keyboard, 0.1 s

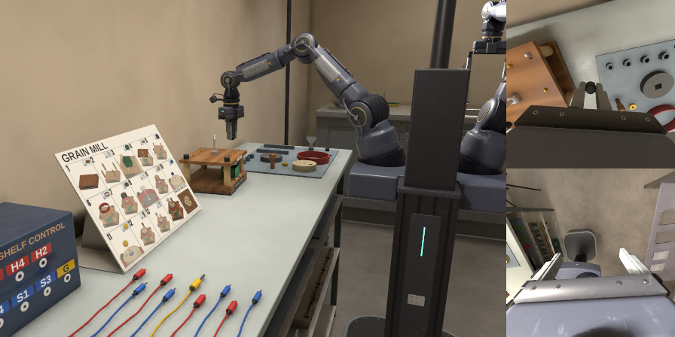R 878 75 1611, 0 100 0, 94 0 -35, 110. L -86 322 1665, 0 100 0, 58 0 81, 19. Base. Camera 474, 0 27 96, 100 0 0

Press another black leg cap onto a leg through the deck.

L> a20 r4 s13 x10
